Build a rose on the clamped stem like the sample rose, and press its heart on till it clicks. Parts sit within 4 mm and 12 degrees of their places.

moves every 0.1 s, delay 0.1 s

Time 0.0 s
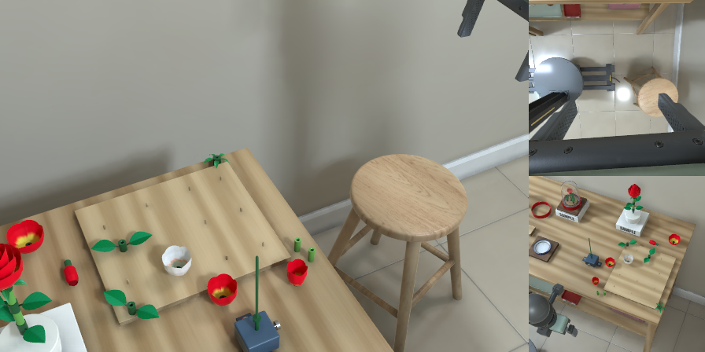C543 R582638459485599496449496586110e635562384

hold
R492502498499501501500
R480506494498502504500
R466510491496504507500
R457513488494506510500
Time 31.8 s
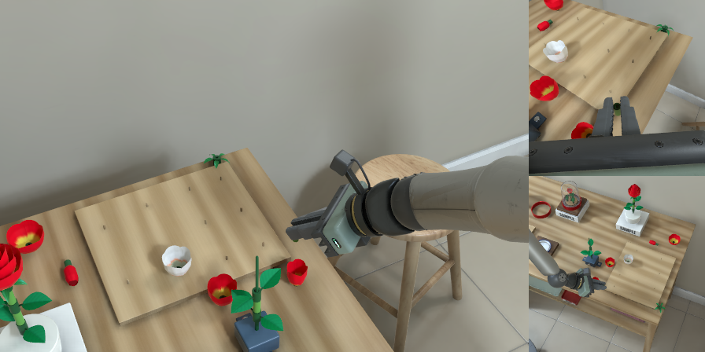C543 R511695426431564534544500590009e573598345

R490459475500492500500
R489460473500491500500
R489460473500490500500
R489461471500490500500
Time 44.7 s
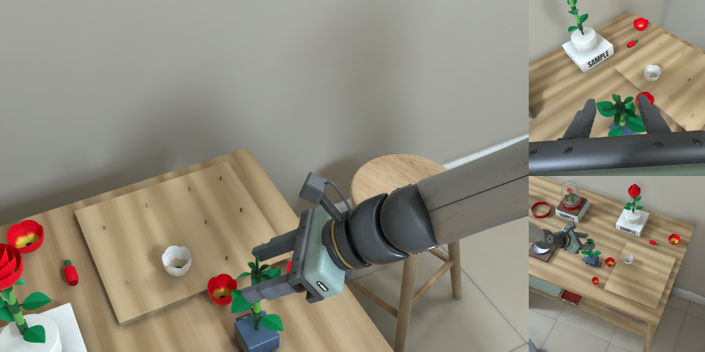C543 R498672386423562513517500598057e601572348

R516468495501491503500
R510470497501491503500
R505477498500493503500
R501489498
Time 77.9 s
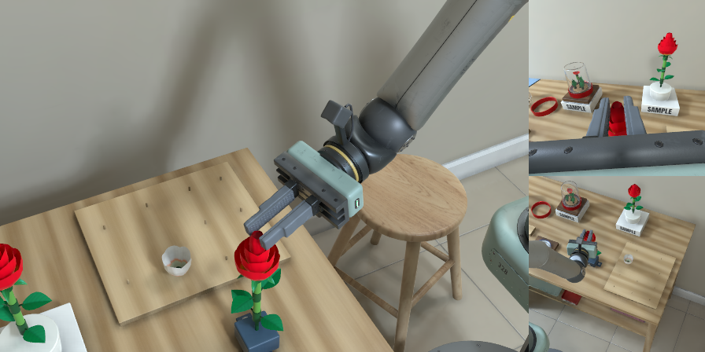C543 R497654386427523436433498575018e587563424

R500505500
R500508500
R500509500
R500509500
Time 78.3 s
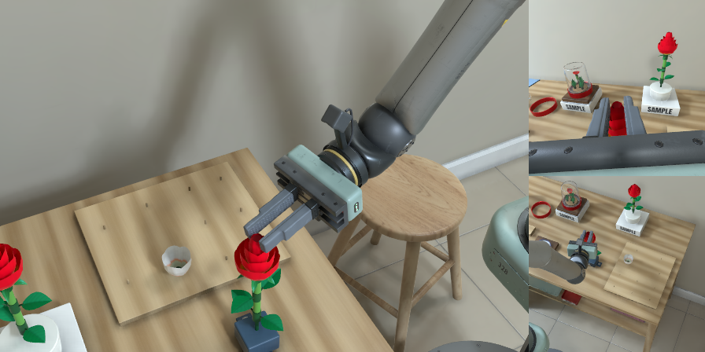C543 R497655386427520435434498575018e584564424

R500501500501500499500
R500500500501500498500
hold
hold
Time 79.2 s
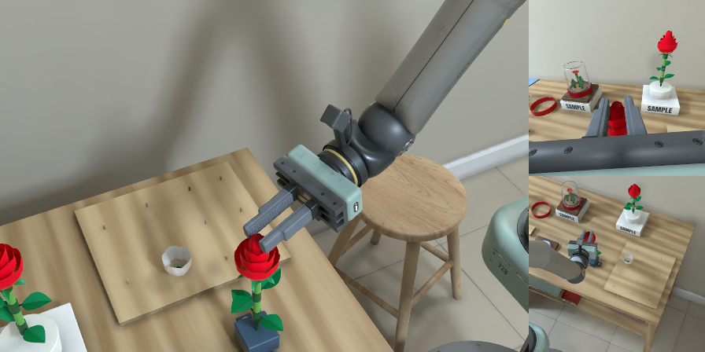C543 R497656385427522435434499575036e585564424

hold
R501497501
R504487504502501498500
R507479507504500496500
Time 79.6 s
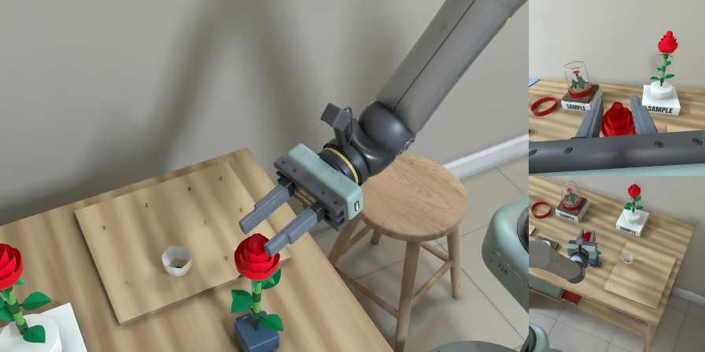C543 R498653386427524436434499575036e589562423

R511476508506499492500
R512478510509500488500
R514479511511500487500
R513481512511500487500
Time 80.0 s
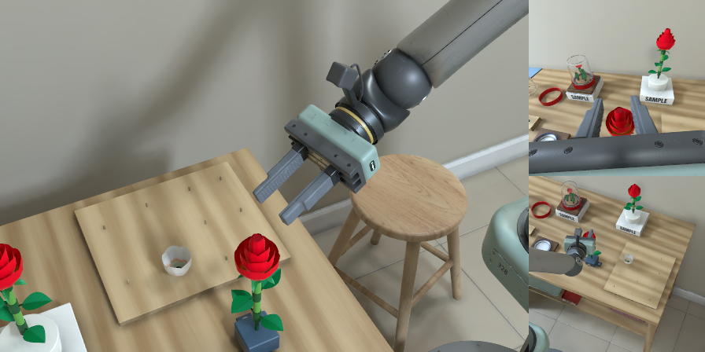C543 R504643390433543440433499574036e611558422

R513482512510501487500
R514483512509501489500
R513486512508500491500
R509491510505500493500
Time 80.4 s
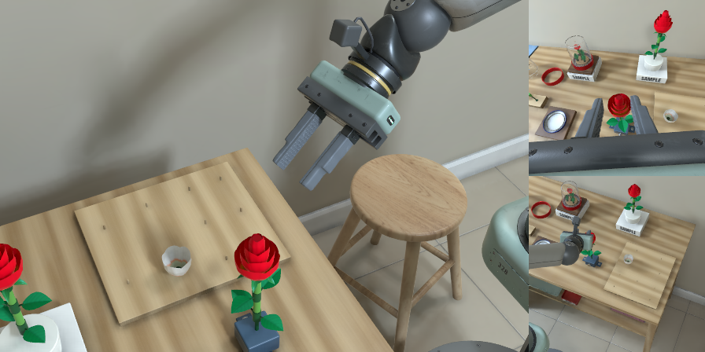C543 R509635396441561448434499575036e624558420

R505496504502500496500
R502499500501500499500
hold
R500501500
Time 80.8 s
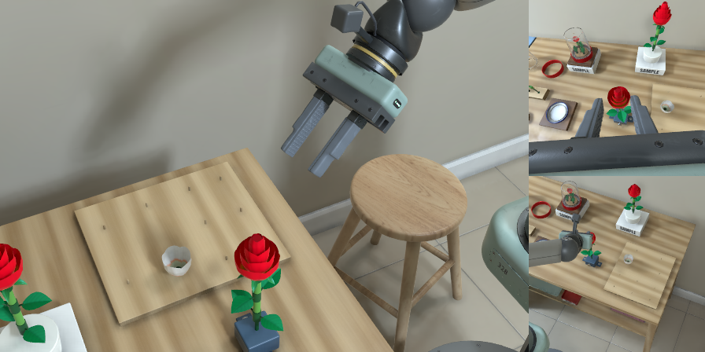C543 R511634397442564450434500575036e626558419

hold
hold
hold
hold
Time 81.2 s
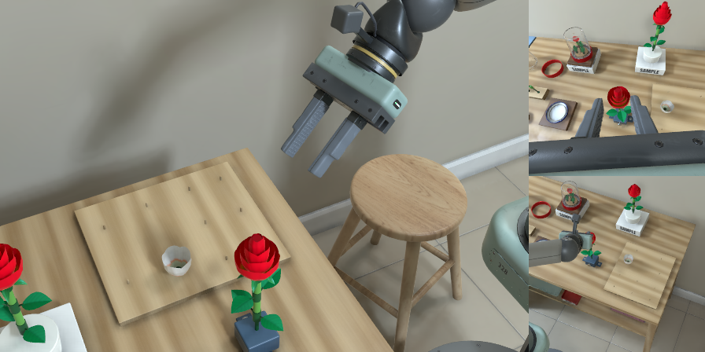C543 R510634397442564449434500575036e626558419

hold
hold
hold
hold
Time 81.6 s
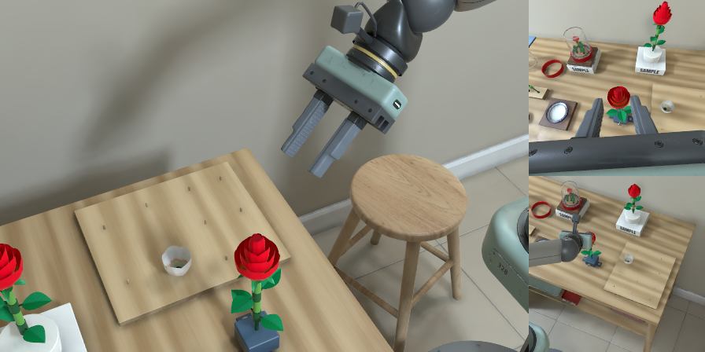C543 R510634397442564449434500575036e626558419

hold
hold
hold
hold
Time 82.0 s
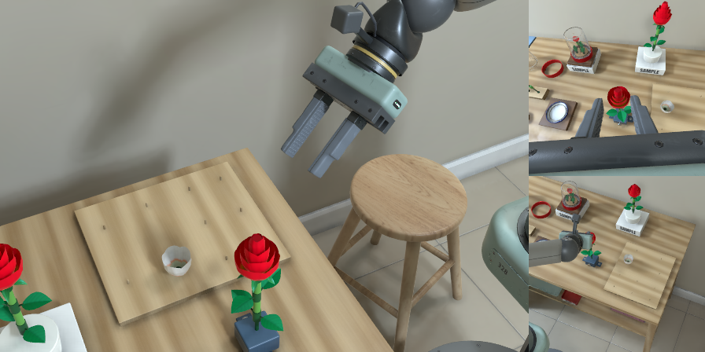C543 R510634397442564449434500575036e626558419

done
